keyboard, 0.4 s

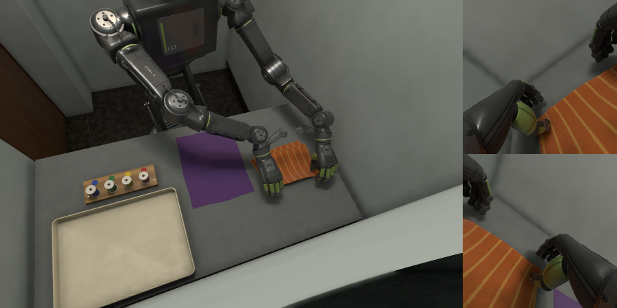R 244 893 319, 18 95 -26, 37 -31 -88, 40, tips 15 19 124, 21 74 126, 4 74 125, -12 74 122, -28 76 109. L 423 892 375, -1 95 -30, -22 29 93, 40, tips 15 -19 124, 21 -74 125, 4 -74 125, -13 -75 121, -27 -76 109. Base. Camera 1703, 8 89 45, 100 -9 0

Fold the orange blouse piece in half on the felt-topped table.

R> r24 i3 j1 L> r23 i3 j1
